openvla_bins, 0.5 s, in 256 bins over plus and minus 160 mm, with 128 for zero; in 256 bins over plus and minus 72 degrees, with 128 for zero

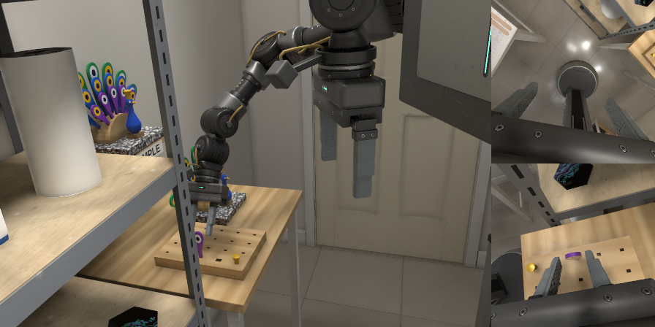R -117 170 1083, -13 98 -18, -93 -6 35, 40. L 127 5 548, 8 92 38, -14 -37 92, 110. Base. Camera 663, -8 -92 -38

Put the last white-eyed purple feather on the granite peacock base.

126 140 126 128 128 128 92 128 128 128 128 128 128 255 128 128 128
